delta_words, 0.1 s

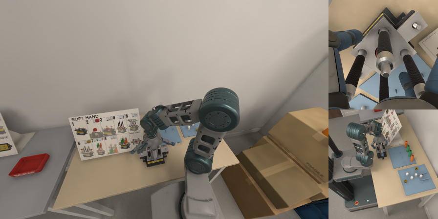R -64 626 337, 0 100 2, -21 -2 98, 97, tips 0 -58 158, 124 0 138, 0 58 158, -124 0 139. Base. Camera 748, 0 67 75, 100 0 0

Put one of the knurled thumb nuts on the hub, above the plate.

R up 39 tipaway 0 close 1t500500500i500500501m500500500r500500499 B500500500
